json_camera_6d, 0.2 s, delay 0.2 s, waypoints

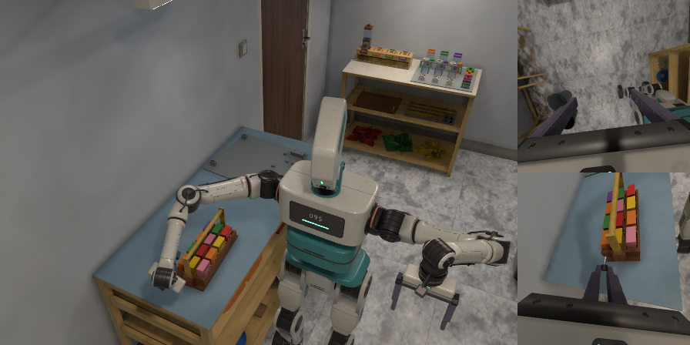R -334 398 1677, -9 21 97, 84 54 -4, 14. L 459 408 1261, 2 79 61, -87 -28 40, 128. Base. Camera 1481, -2 -79 -61
{"right": {"position": [-0.334, 0.398, 1.677], "rotation": [0.538, -0.812, 0.224, 0.838, 0.544, -0.041], "gripper": 0.014}, "left": {"position": [0.459, 0.408, 1.261], "rotation": [-0.486, 0.543, -0.685, -0.874, -0.281, 0.397], "gripper": 0.128}, "base": [0.000, 0.000, 0.000]}

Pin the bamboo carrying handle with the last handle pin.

{"right": {"position": [-0.335, 0.461, 1.738], "rotation": [0.532, -0.814, 0.233, 0.841, 0.539, -0.036], "gripper": 0.008}, "left": {"position": [0.459, 0.408, 1.260], "rotation": [-0.486, 0.543, -0.685, -0.874, -0.281, 0.397], "gripper": 0.128}, "base": [0.000, 0.000, 0.000]}
